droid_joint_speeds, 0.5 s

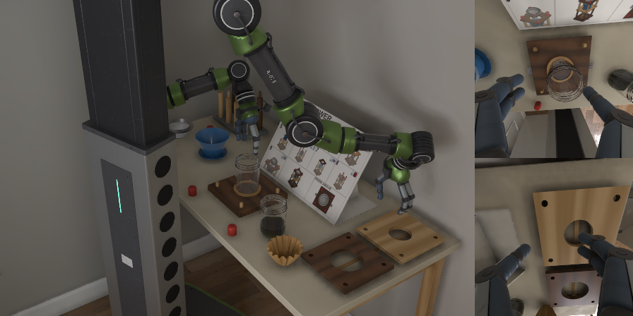R joints 52 23 61 32 -106 58, 416 -567 99, -2 -2 -100, -30 -95 2, 74, tips 0 -46 146, 12 45 147, -12 45 147. L joints -42 -2 108 39 -93 110, 318 -86 187, 0 -1 -100, -48 -88 1, 92, tips 0 55 145, 12 -54 147, -12 -53 147. Torso joints 749. Base. Camera -1065 -1110 1170, 68 52 -52, 61 -79 0

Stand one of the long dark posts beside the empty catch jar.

[0.00, 0.00, 0.00, 0.00, 0.00, 0.00, 0.42, 0.000, 0.000, 0.000, 0.000, 0.000, 0.000, 0.000, 0.000, 0.000, 0.50, 0.20, -0.12, -0.04, 0.00, 0.16, 0.47, 0.000, -0.026, 0.002, 0.000, 0.025, 0.000, 0.000, 0.024, 0.000, 0.000, 0.000, 0.000, 0.000]
